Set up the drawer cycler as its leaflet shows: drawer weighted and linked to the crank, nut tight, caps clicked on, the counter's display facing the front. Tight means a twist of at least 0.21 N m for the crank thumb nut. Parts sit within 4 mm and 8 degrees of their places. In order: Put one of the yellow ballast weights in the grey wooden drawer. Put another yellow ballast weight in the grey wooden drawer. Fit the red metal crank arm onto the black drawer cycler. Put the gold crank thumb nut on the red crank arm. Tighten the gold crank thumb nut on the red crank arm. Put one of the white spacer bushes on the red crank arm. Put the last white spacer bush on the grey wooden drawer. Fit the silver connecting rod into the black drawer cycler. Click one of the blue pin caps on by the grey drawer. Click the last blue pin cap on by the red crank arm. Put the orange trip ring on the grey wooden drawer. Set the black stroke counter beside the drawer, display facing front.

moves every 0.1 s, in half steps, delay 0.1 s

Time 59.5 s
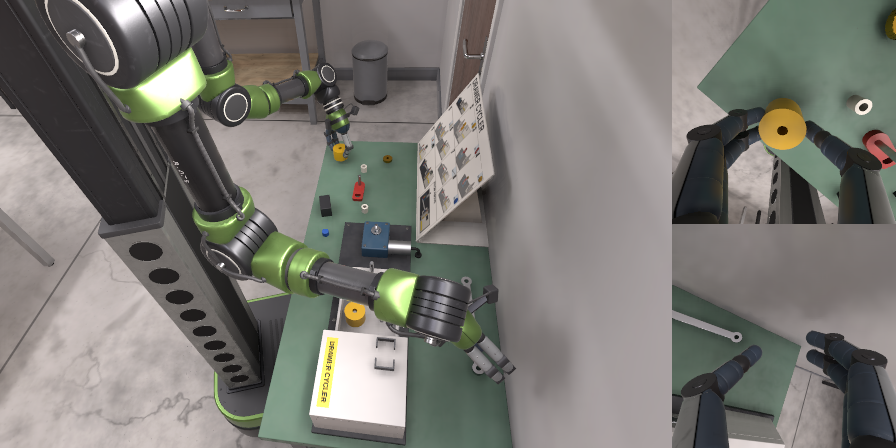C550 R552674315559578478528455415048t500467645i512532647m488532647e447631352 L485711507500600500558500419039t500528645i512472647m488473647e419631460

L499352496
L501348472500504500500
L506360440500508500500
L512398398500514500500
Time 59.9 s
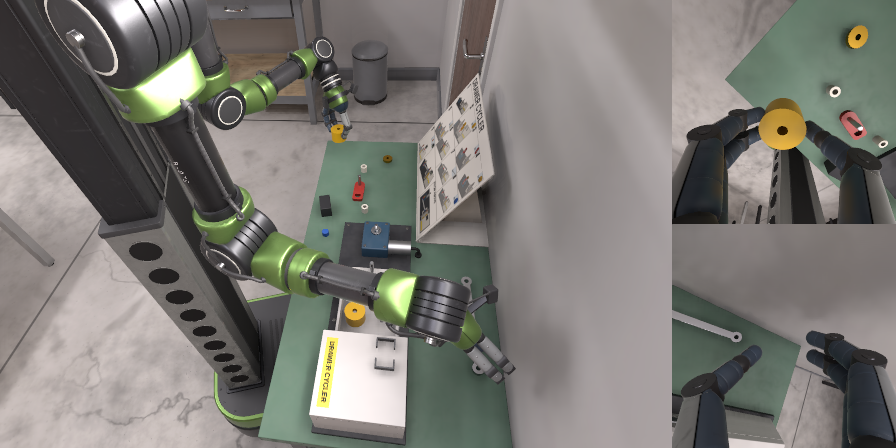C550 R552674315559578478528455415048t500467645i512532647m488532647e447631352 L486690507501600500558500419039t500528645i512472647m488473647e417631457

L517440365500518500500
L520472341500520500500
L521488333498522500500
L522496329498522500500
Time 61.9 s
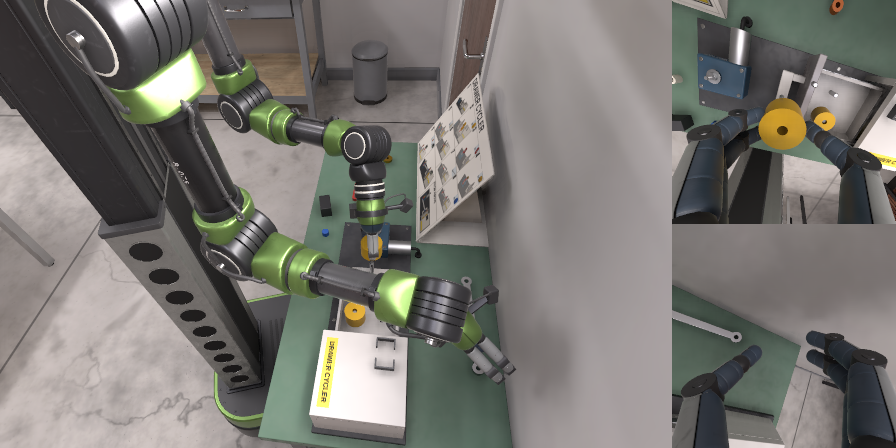C550 R552674315559578478528455415048t500467645i512532647m488532647e447631352 L505678379500600501503501400039t500528645i512472647m488473647e437629450

L517562377498516500500
L510586421t500476492i500522493
L505592458
L500580486498502498500
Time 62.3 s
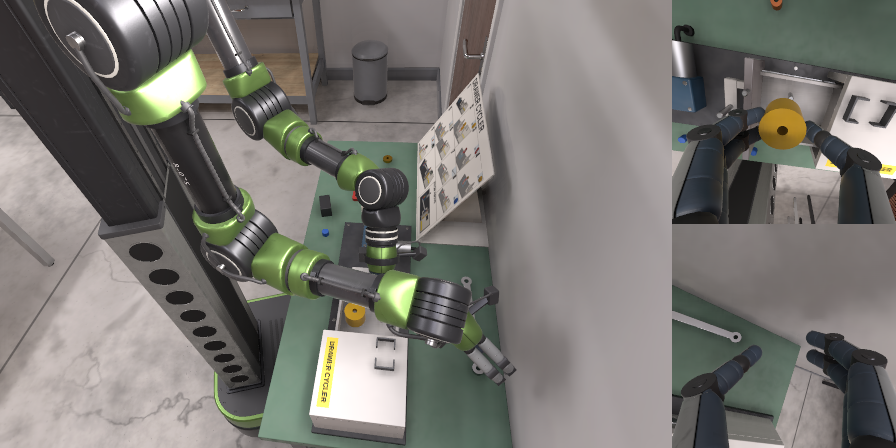C550 R552674315559578478528455415048t500467645i512532647m488532647e447631352 L508686358499600501493501400039t500528645i512472647m488473647e448623436

L500562498
L500538502
L500522502
hold
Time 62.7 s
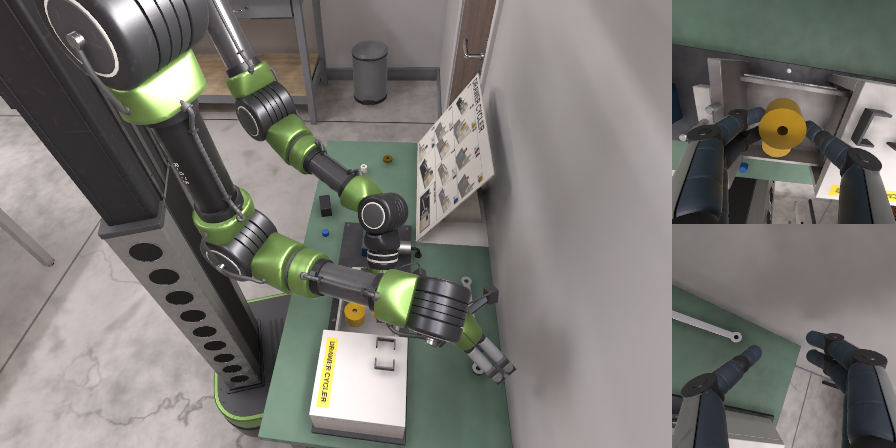C550 R552674315559578478528455415048t500467645i512532647m488532647e447631352 L508698356500600501492501400039t500528645i512472647m488473647e451622433

L498502502
L498498502
hold
hold
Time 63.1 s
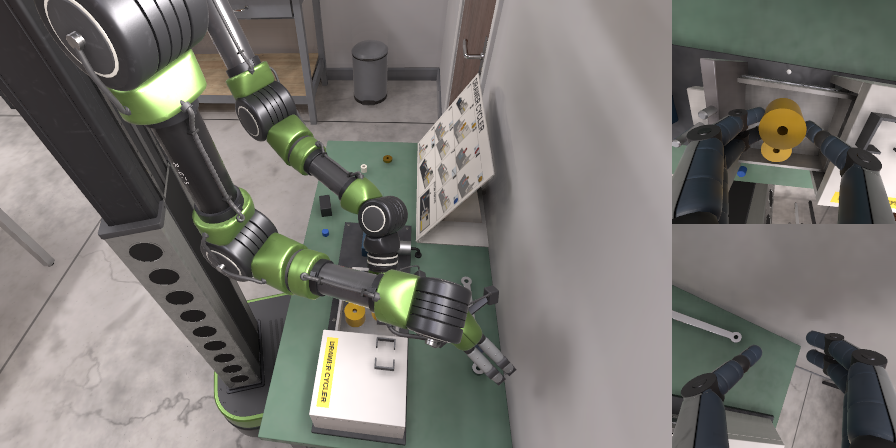C550 R552674315559578478528455415048t500467645i512532647m488532647e447631352 L508699356500600500492500400039t500528645i512472647m488473647e451622433

hold
L498500502
L498502502498500498500
L498504502
L497504504
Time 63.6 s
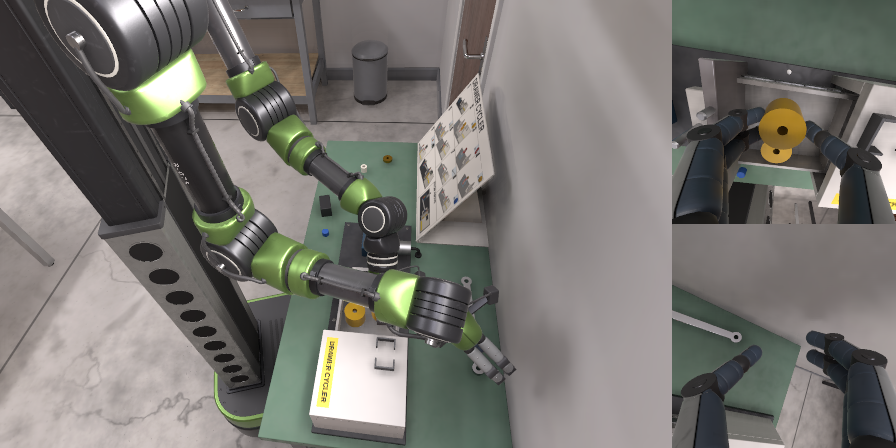C550 R552674315559578478528455415048t500467645i512532647m488532647e447631352 L508700356500600500492500400039t500528645i512472647m488473647e451622433

L497506504500500498500
L497508504
L498508502
L498508502
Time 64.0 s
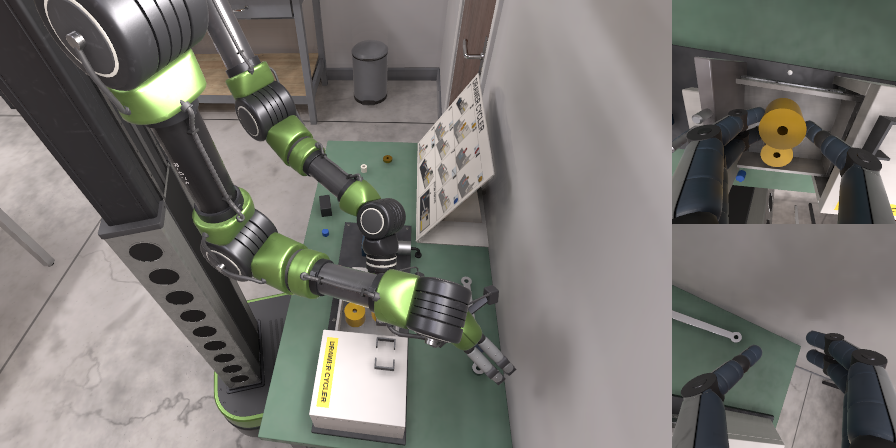C550 R552674315559578478528455415048t500467645i512532647m488532647e447631352 L508702356501600500492500400039t500528645i512472647m488473647e451622433

L498510500
L498510502
L498510502
L498510502
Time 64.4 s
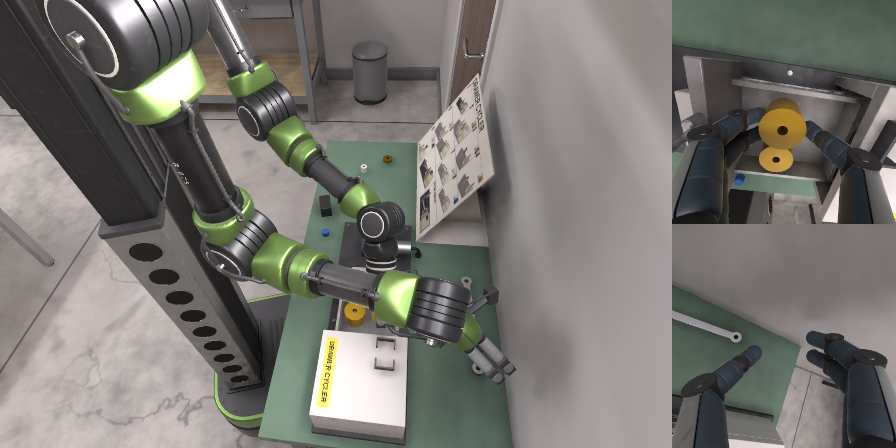C550 R552674315559578478528455415048t500467645i512532647m488532647e447631352 L508704356501600500492500400039t500528645i512472647m488473647e451621432

L498510502
L498510502
L498510502
L498510502
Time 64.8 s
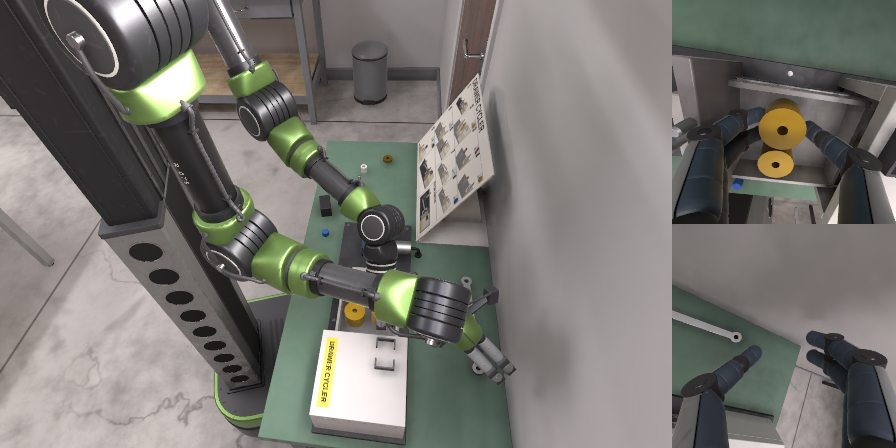C550 R552674315559578478528455415048t500467645i512532647m488532647e447631352 L508706356501600500492500400039t500528645i512472647m488473647e452621432

L498510502
L498510502
L498510502
L498510502
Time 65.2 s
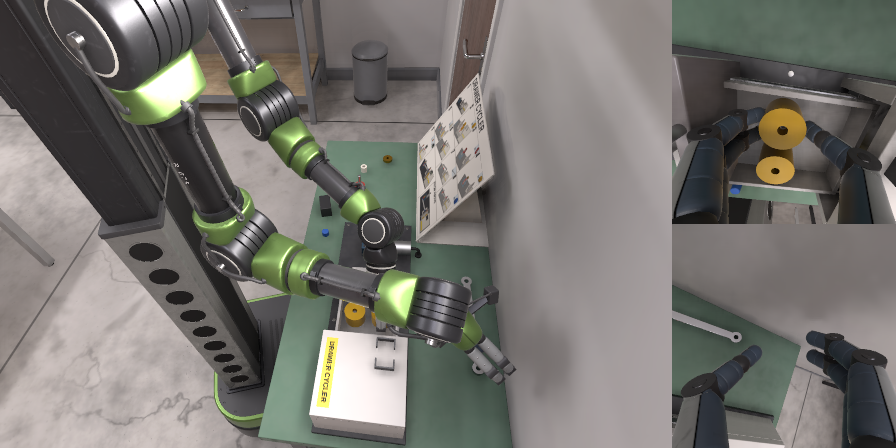C550 R552674315559578478528455415048t500467645i512532647m488532647e447631352 L508709356501600500492500400039t500528645i512472647m488473647e453620431

L498506502
hold
hold
hold
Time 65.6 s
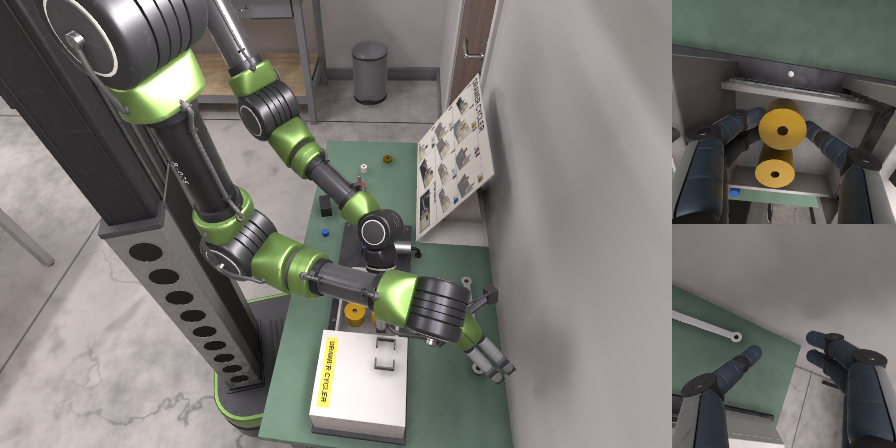C550 R552674315559578478528455415048t500467645i512532647m488532647e447631352 L508710356501600500492500400039t500528645i512472647m488473647e453620430

L498496502
hold
hold
hold
L498496502
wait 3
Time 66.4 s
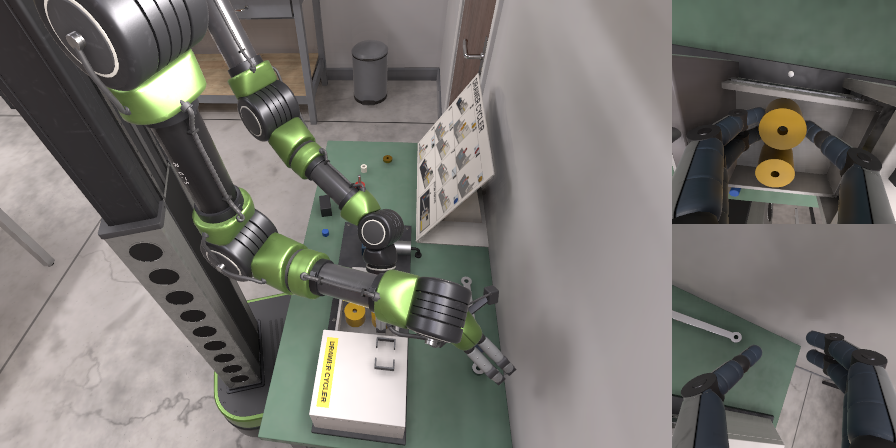C550 R552674315559578478528455415048t500467645i512532647m488532647e447631352 L508709356501600500492500400039t500528645i512472647m488473646e453620431

Lt500478493i500521493m500519494
L498500502t500489497i500510497m500509497
L498502502t500501500i500500501m500500501
L498504502t500502500i500498500m500498500
Lt500502500i500497500m500497500
Lt500502500
Lt500502500i500498500m500498500
hold
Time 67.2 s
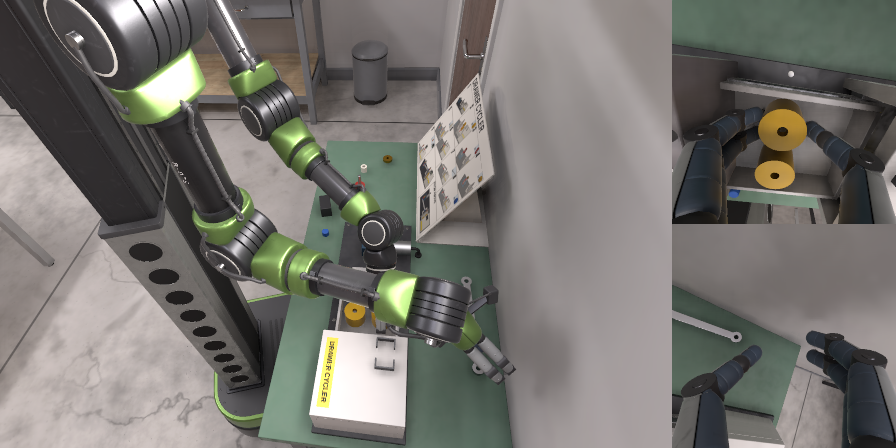C550 R552674315559578478528455415048t500467645i512532647m488532647e447631352 L508710356501600500492500400045t500531645i512469647m488470647e453620430

L498498502
L498492502i500499500
L498480502
L498464502i500498500
L498444502
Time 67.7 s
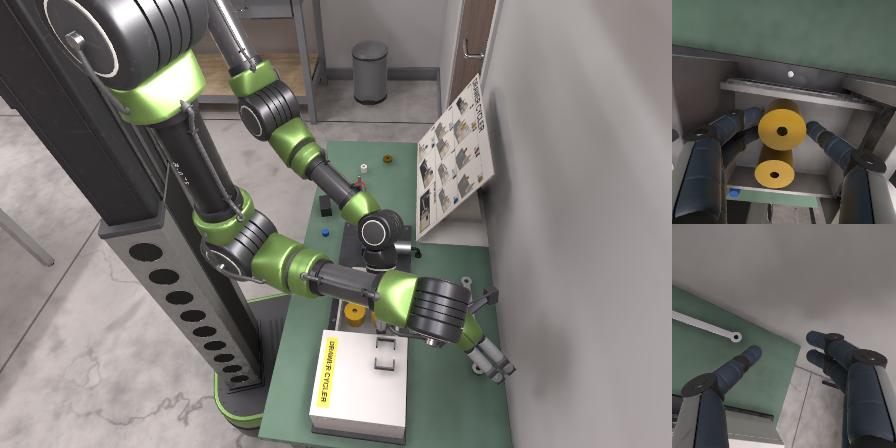C550 R552674315559578478528455415048t500467645i512532647m488532647e447631352 L508709356501600500492500400047t500532645i512468647m488469647e453620431

L497440504i500499500m500499500
L497444504i500501500
L498460502
L498478502
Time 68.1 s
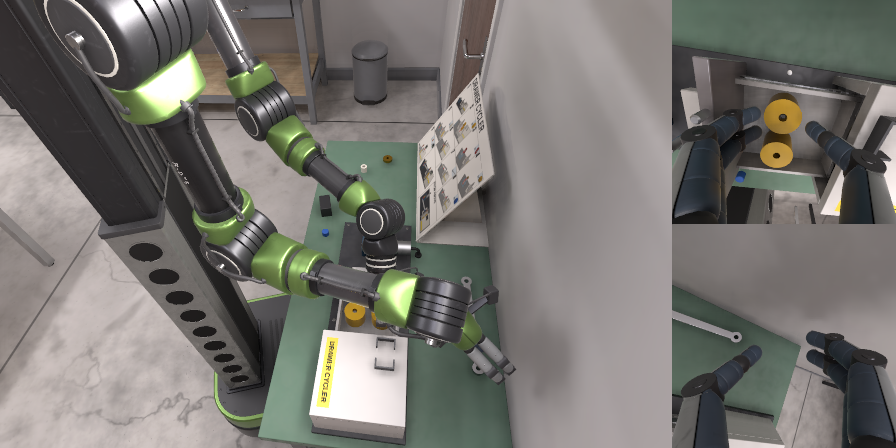C550 R552674315559578478528455415048t500467645i512532647m488532647e447631352 L508701356502600500492500400048t500532645i512467647m488468647e450622433

hold
hold
hold
L497476504t500506501i500496500m500495500
L498452512498498500500t500511501i500490500m500489500
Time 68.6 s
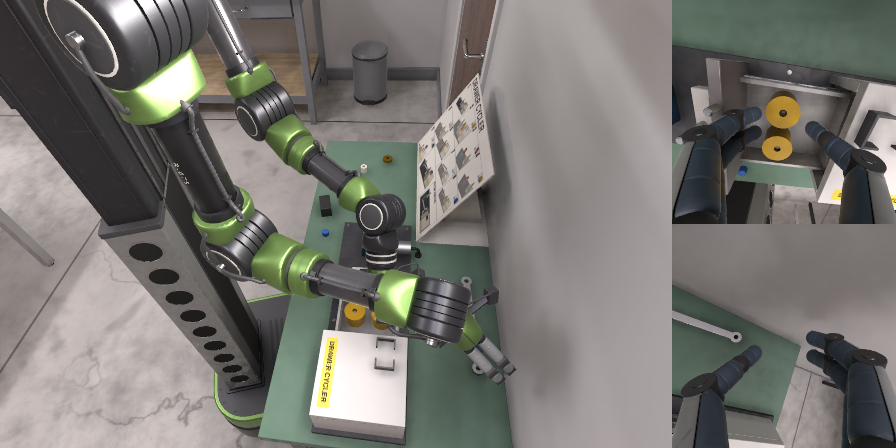C550 R552674315559578478528455415048t500467645i512532647m488532647e447631352 L508698356501600500492500400048t500532645i512468647m488468647e450622434

L496432536498488498500t500510500
L491428565497478495500m500494500
L483446607493462493500
L480468641492450490500
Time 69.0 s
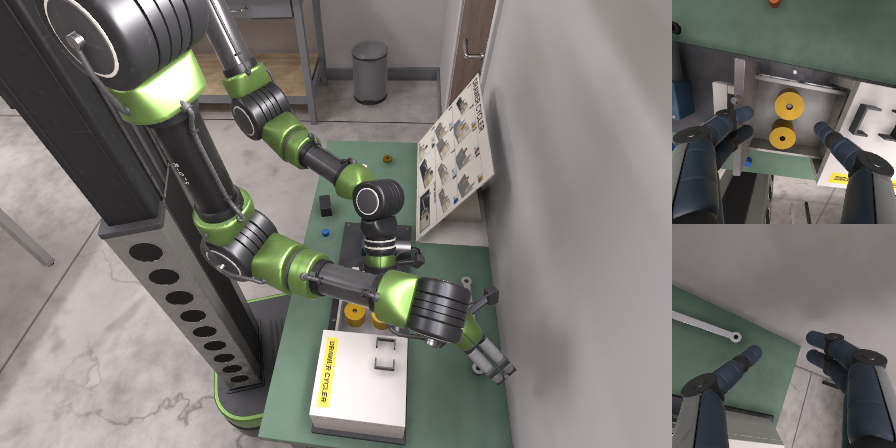C550 R552674315559578478528455415048t500467645i512532647m488532647e447631352 L508690360502600499497499400067t500543646i512459647m488458647e446625439

L478486663490442488500
L476494670490438488500
L476498672490436486500
L476498672490434486500
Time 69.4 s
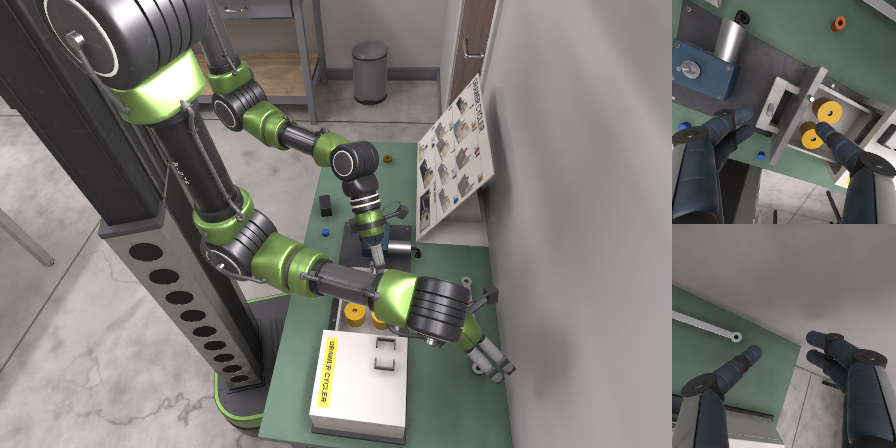C550 R552674315559578478528455415048t500467645i512532647m488532647e447631352 L505686383509600495525493404069t500544645i512458647m488458647e429631457

L476500672490432486500
L476500672490432486500
L478500673490432486500
L478500673490432486500
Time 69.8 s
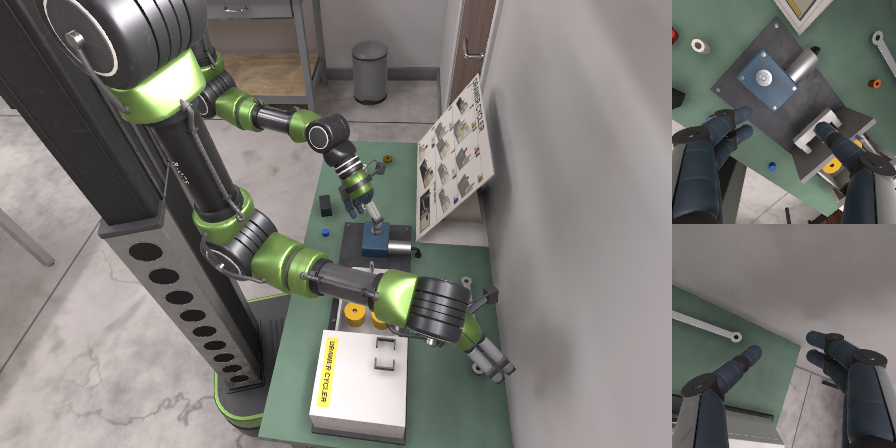C550 R552674315559578478528455415048t500467645i512532647m488532647e447631352 L502686411517598494558485420069t500544645i512458647m488458647e407630471

L478500673490432486500
L476502672490434486500
L476504672492436486500
L477510668492438486500
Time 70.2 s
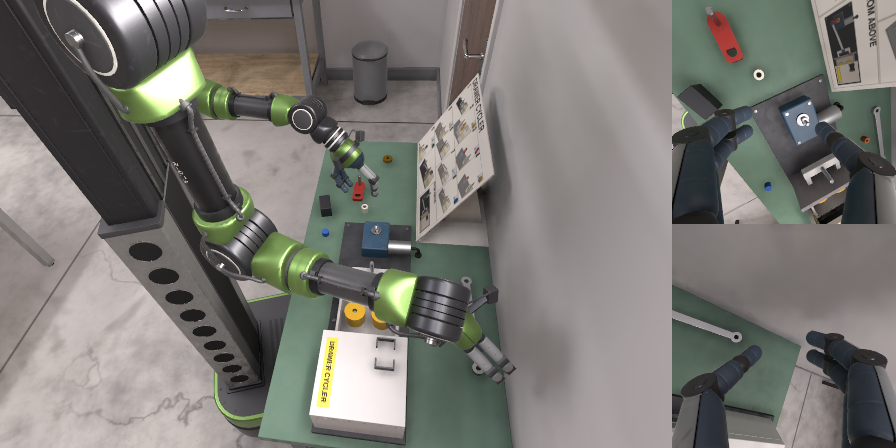C550 R552674315559578478528455415048t500467645i512532647m488532647e447631352 L499685438526596496581476447069t500544645i512458647m488458647e388625472

L480536651494444489500
L482568625496454489500
L487592585499468494500
L491598549
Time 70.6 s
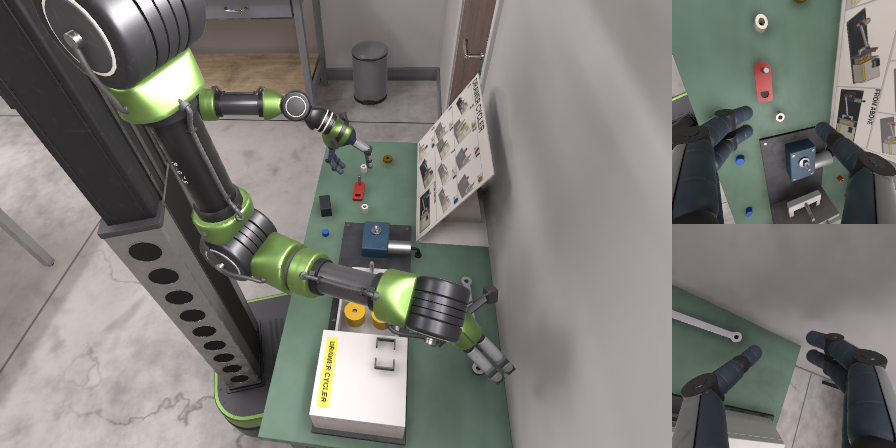C550 R552674315559578478528455415048t500467645i512532647m488532647e447631352 L496690462533595500592468475069t500544645i512458647m488458647e379621459

L494586523
L494568509
L497542506
L498524502
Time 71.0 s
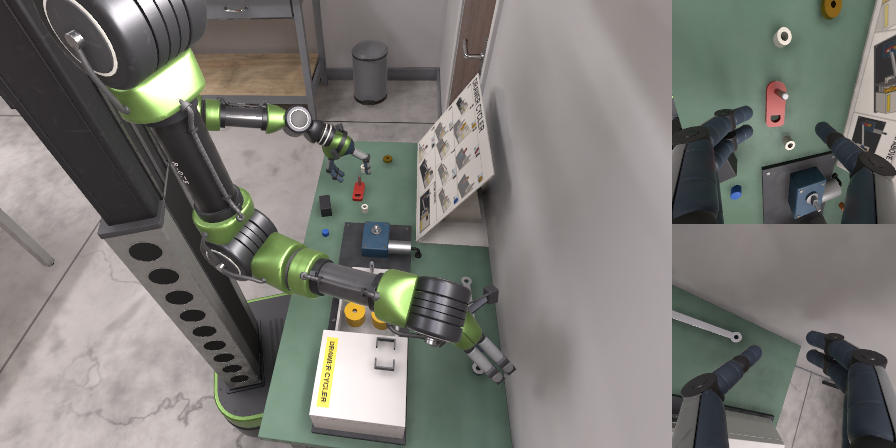C550 R552674315559578478528455415048t500467645i512532647m488532647e447631352 L496704468534594502593467482069t500544645i512458647m488458647e382622456

L498512502
hold
hold
hold
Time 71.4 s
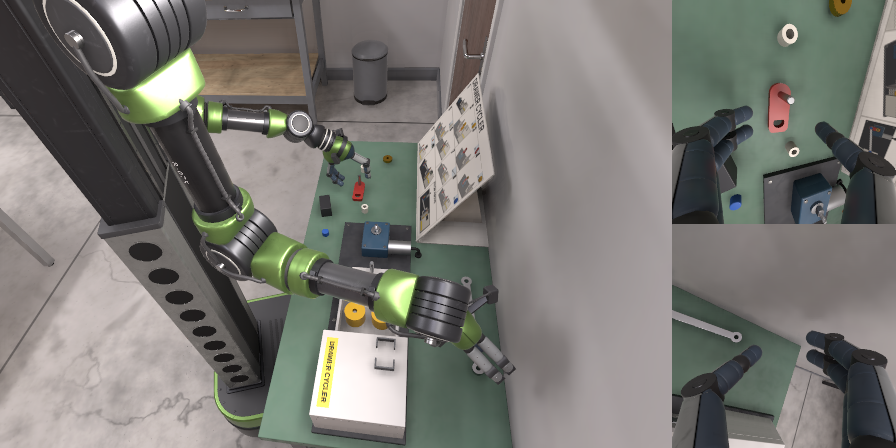C550 R552674315559578478528455415048t500467645i512532647m488532647e447631352 L495707468534594503593467482069t500544645i512458647m488458647e384623456

hold
hold
L498500500
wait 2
L502510498499500508500t500495500i500505500m500505500
L506518499497500518500
L512528500497500530500t500495500i500505500m500505500
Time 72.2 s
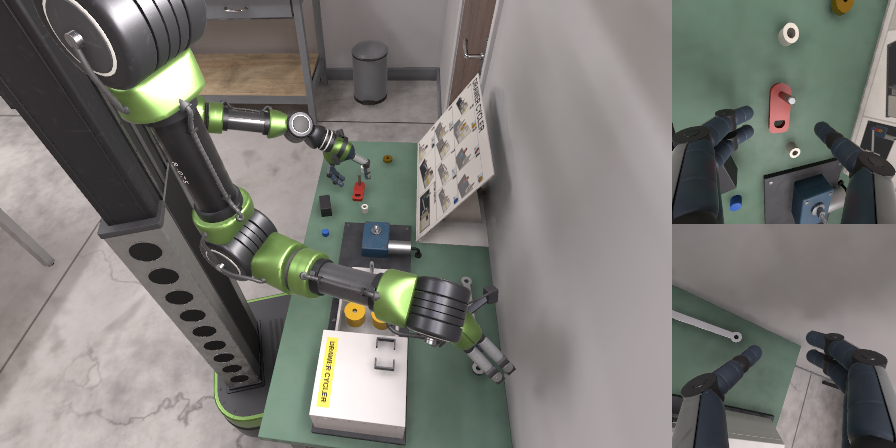C550 R552674315559578478528455415048t500467645i512532647m488532647e447631352 L496708468532595503593469482064t500541645i512460647m488460647e384623456

L514534502497500538500t500495500i500505500m500505500
L516538503497500540500t500495500i500505500m500505500
L512538502497498538500t500495500i500505500m500505500
L510536502497498530500t500495500i500506500m500505500
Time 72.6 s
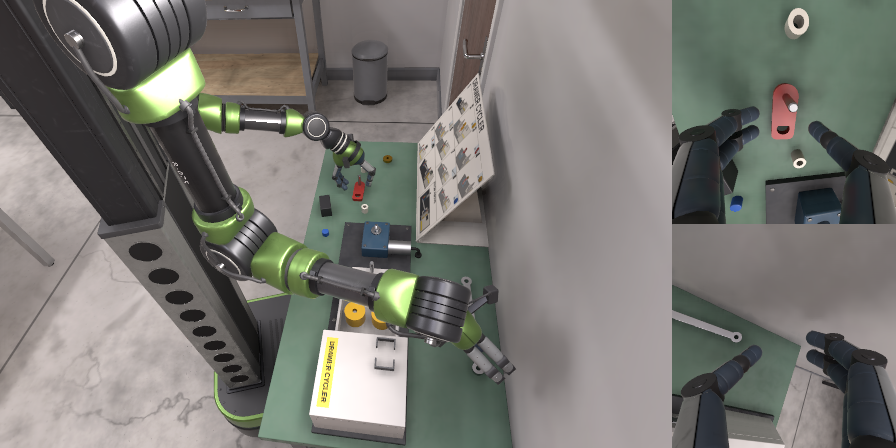C550 R552674315559578478528455415048t500467645i512532647m488532647e447631352 L498714468513599500598487482053t500535645i512466647m488466647e393627458

L506534501498498522500t500495500i500506500m500505500
L502528502500500514500t500495500i500506500m500506500
L500518502t500495500i500506500m500506500
Lt500495500i500506500m500506500
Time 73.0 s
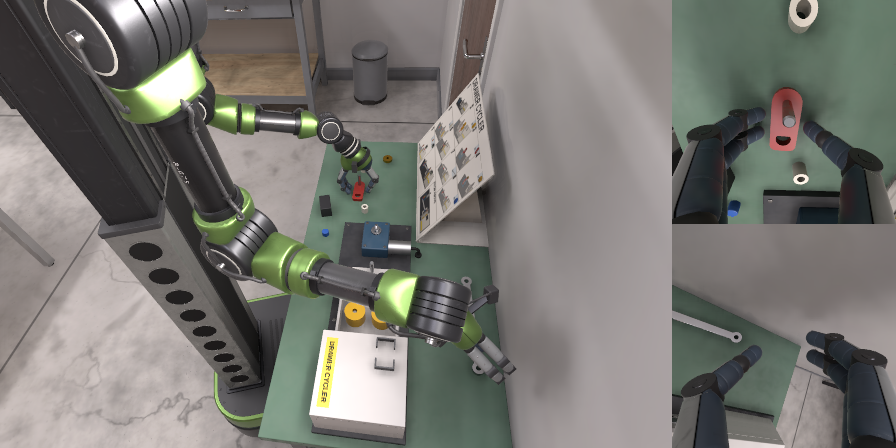C550 R552674315559578478528455415048t500467645i512532647m488532647e447631352 L499719468501600500599499483040t500530645i512472647m488472647e402629460

L498504500t500495500i500506500m500506500
Lt500495500i500506500m500506500
Lt500495500i500506500m500506500
Lt500501500i500506500m500501500
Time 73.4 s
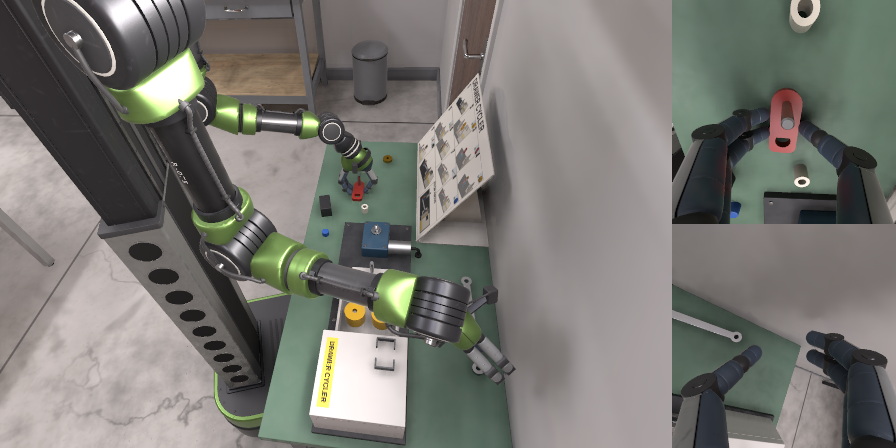C550 R552674315559578478528455415048t500467645i512532647m488532647e447631352 L498720468500600500599500483030t500524646i512477647m488477647e403629460

Lt500499499i500502499m500502499
Lt500490497i500508497m500509497
Lt500481493i500514495m500515495
Lt500476490i500518493m500519493
Li500518494
